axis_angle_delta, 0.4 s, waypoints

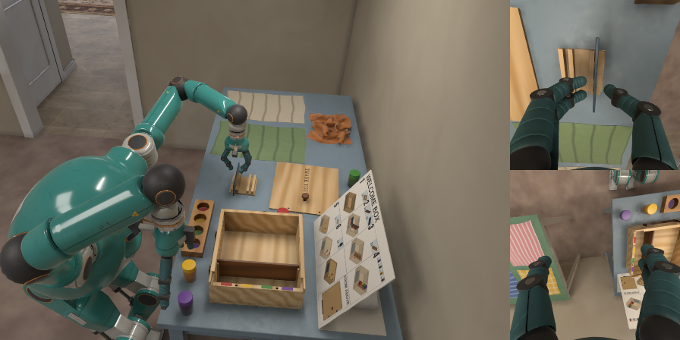R 407 -336 387, 0 0 -100, 0 100 0, 126, tips 0 -75 146, 12 74 147, -12 74 147. L 409 375 95, 0 0 -100, -100 -2 0, 25, tips 0 22 145, 12 -20 146, -12 -20 146. Base. Camera 617 -838 1090, -9 77 -63, 99 14 4

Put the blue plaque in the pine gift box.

right position: 0.0 0.0 0.0
left position: -0.2 0.3 -2.8; rotation: 0.11 0.06 0.99 0.2; gripper: 0.6; thumb: 0.0 -1.4 -0.4; index: 0.0 1.2 -0.3; middle: 0.0 1.2 -0.3
base: 0.0 0.0 0.0
